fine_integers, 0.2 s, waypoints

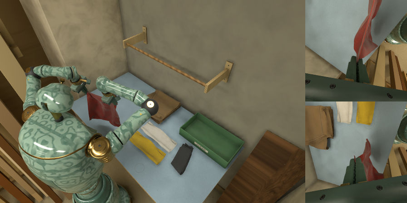R 391 -61 328, 27 1 -96, -96 1 -27, 2. L 389 184 328, 26 0 -96, -96 0 -26, 3. Base. Camera -227 -674 1158, 62 34 -70, 46 -89 -2
39051,-6110,32832,-20640,20849,-2733,197,38907,18420,32760,-20762,20762,-2746,262,0,0,0

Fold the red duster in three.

37989,-6689,32595,-20759,20962,-2662,228,37833,17829,32518,-20867,20698,-2670,272,-3,1,2
